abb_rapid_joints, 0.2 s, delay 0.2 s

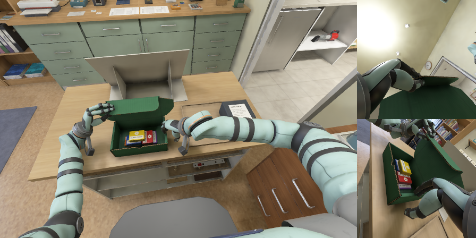R joints 46 41 -63 119 48 -71 64, 405 -26 934, 9 8 -99, 74 66 12, 44, tips 13 13 105, 18 69 106, 4 70 105. L joints 18 8 16 75 160 -96 -65, 473 176 1041, 38 -93 -1, -2 0 -100, 2, tips 18 -36 103, 20 -48 107, 9 -52 107. Torso joints 329. Base. Head -8 50. Camera 92 -10 1451, 60 -9 -79, -14 -99 1
T_ROB_R: MoveAbsJ [46.4,41.4,-63.4,118.9,47.6,-71.1,63.9], vmax, fine, tool0;
T_ROB_R: g_MoveTo 44.3;
T_ROB_R: Set_thumb [13.2,12.7,104.7];
T_ROB_R: Set_index [17.6,68.9,105.5];
T_ROB_R: Set_middle [3.6,70.3,104.9];
T_ROB_L: MoveAbsJ [18.0,7.9,15.8,75.3,160.0,-96.2,-65.1], vmax, fine, tool0;
T_ROB_L: g_MoveTo 1.8;
T_ROB_L: Set_thumb [17.6,-35.6,103.4];
T_ROB_L: Set_index [19.9,-48.0,107.1];
T_ROB_L: Set_middle [9.3,-51.9,107.1];
Set_torso [328.5];
Set_base [0.0,0.0,0.0];
Set_head [-7.9,49.9];

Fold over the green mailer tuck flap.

T_ROB_R: MoveAbsJ [46.5,41.3,-63.6,118.5,47.9,-71.1,63.8], vmax, fine, tool0;
T_ROB_R: g_MoveTo 49.4;
T_ROB_R: Set_thumb [12.2,8.4,104.7];
T_ROB_R: Set_index [17.9,70.7,105.5];
T_ROB_R: Set_middle [3.6,70.0,105.0];
T_ROB_L: MoveAbsJ [8.8,10.5,11.6,93.8,146.4,-75.6,-47.8], vmax, fine, tool0;
T_ROB_L: g_MoveTo 17.5;
T_ROB_L: Set_thumb [15.4,-24.0,103.6];
T_ROB_L: Set_index [18.8,-58.2,105.6];
T_ROB_L: Set_middle [8.2,-59.8,105.5];
Set_base [0.1,-0.1,0.0];
Set_head [-7.8,49.9];
